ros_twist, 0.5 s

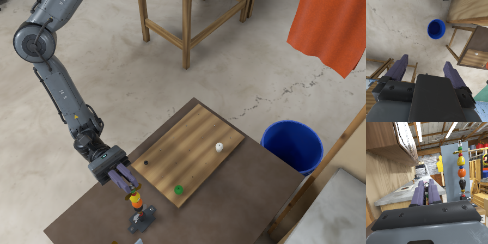R 395 -591 267, 95 -7 31, -8 -100 0, 13. L 541 374 591, 0 0 -100, 0 -100 0, 94. Base. Camera 711 -742 1040, -37 40 -84, 74 68 0

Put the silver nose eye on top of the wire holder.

right_twist: {linear: {x: 0.001, y: 0.004, z: 0.000}, angular: {x: 0.00, y: 0.00, z: -0.68}}
right_gripper: {position: 0.008}
left_twist: {linear: {x: 0.000, y: 0.000, z: 0.000}, angular: {x: 0.00, y: 0.00, z: 0.00}}
left_gripper: {position: 0.094}
cmd_vel: {linear: {x: 0.000, y: 0.000}, angular: {z: 0.000}}
